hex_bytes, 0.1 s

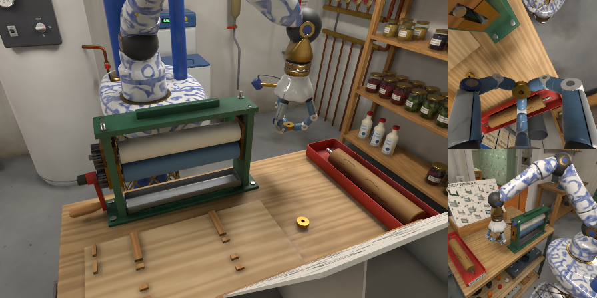R 173 375 679, 0 100 -1, 65 1 76, 23, tips 0 -21 131, 16 9 131, -17 8 132. Base. Camera 519, 1 54 84, 100 -2 0

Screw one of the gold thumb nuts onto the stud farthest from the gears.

8037FF6D980480670AF11800800800800800800800800800800800800
